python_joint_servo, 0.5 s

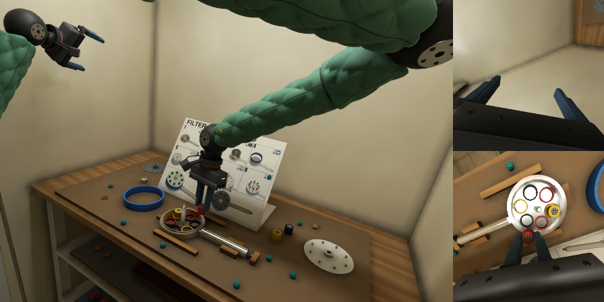R joints 76 85 -119 125 -113 57 -94, 425 -481 82, -8 7 -99, 65 76 0, 25. L joints 14 -5 -29 136 -11 -73 65, 666 -44 473, 93 -30 -22, 0 58 -82, 110. Torso joints 923. Base. Camera -243 -488 486, 95 -6 -32, -2 -99 12
right.servo_j([1.326, 1.477, -2.084, 2.178, -1.972, 0.989, -1.632])
right.gripper.move(0.025)
left.servo_j([0.236, -0.086, -0.505, 2.370, -0.187, -1.276, 1.131])
left.gripper.move(0.110)
torso.move(0.923)
base.move(0.000, 0.000, 0.000)

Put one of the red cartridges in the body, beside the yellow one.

right.servo_j([1.337, 1.378, -2.135, 2.159, -2.007, 0.958, -1.532])
right.gripper.move(0.020)
left.servo_j([0.234, -0.086, -0.508, 2.372, -0.189, -1.275, 1.131])
